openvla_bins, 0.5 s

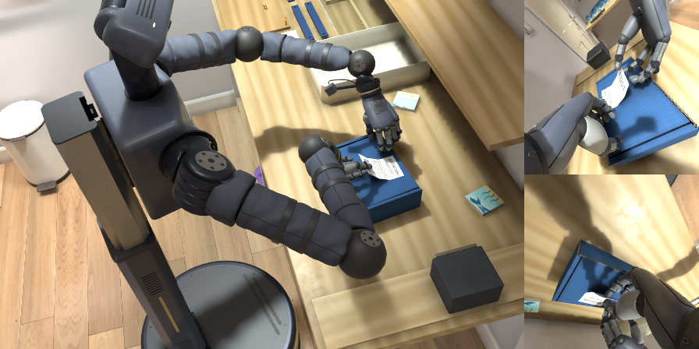R 266 -19 1473, 90 -12 41, -32 44 84, 14, tips 18 42 124, 22 61 126, 4 81 125, -12 81 122, -27 83 109. L 313 -87 1573, 14 66 74, -39 -65 65, 34, tips 15 -22 124, 21 -71 125, 4 -72 125, -13 -71 122, -27 -74 109. Base. Camera 2030, -13 -65 -75

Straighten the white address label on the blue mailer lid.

129 128 132 128 128 128 26 128 128 128 127 121 127 128 128 128 128 128 128 128 128 128 128 128 128 128 128 128 89 128 128 128 128 128 128 129 129 128 128 128 128 128 128 128 128 128 128
